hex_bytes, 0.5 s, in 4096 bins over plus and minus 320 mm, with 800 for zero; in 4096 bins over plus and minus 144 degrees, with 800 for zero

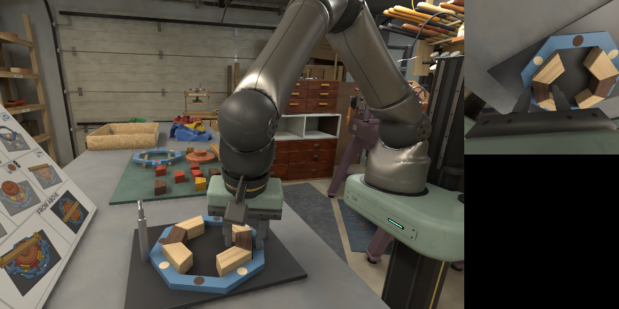R 24 257 372, 2 96 26, -100 0 9, 42. Base. Camera 293, 0 27 96, 100 -1 0

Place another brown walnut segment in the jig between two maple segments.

75684E7697FF80A7F19E3800800800
